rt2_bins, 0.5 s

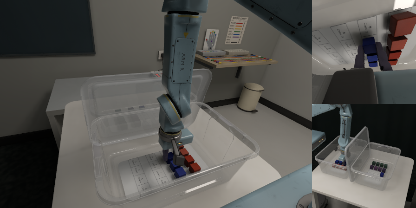R 426 94 30, 0 1 -100, 1 -100 -1, 25. Base. Camera 100 298 441, 79 -37 -49, -39 -92 6

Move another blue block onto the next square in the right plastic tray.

0 128 128 163 128 128 128 255 128 128 128
